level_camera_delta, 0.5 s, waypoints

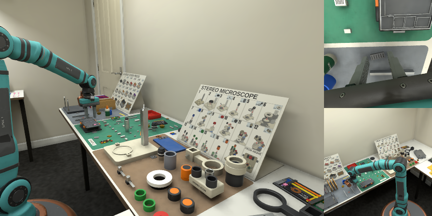R -455 374 1260, 0 100 0, -71 0 -71, 40. Base. Camera 1182, 0 24 97, 100 0 0

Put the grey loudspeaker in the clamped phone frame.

R499513500500500500500 B500500500
